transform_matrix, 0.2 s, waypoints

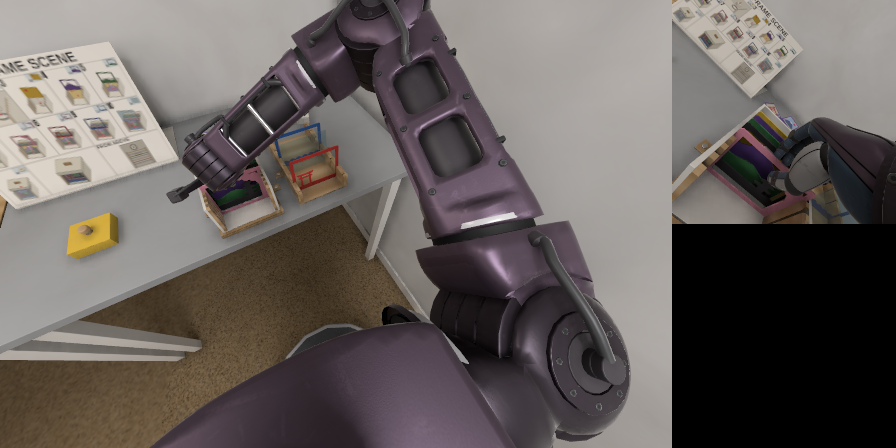R 535 41 126, 23 -2 -97, 97 8 22, 15, tips 13 25 105, 19 52 105, 5 52 103, -8 34 52, -18 32 48. Base. Camera 112 -30 501, 48 -22 -85, -42 -91 0
matrix: -0.071 0.972 0.226 0.535 0.997 0.078 -0.021 0.041 -0.038 0.224 -0.974 0.126; gripper: 0.015; thumb: 0.013 0.025 0.105; index: 0.019 0.052 0.105; middle: 0.005 0.052 0.103; ring: -0.008 0.034 0.052; little: -0.018 0.032 0.048
base: 0.000 0.000 0.000

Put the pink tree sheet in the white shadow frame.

matrix: -0.071 0.972 0.225 0.534 0.997 0.078 -0.021 0.041 -0.038 0.223 -0.974 0.136; gripper: 0.020; index: 0.020 0.055 0.106; middle: 0.005 0.060 0.106; ring: -0.008 0.034 0.053; little: -0.017 0.032 0.049
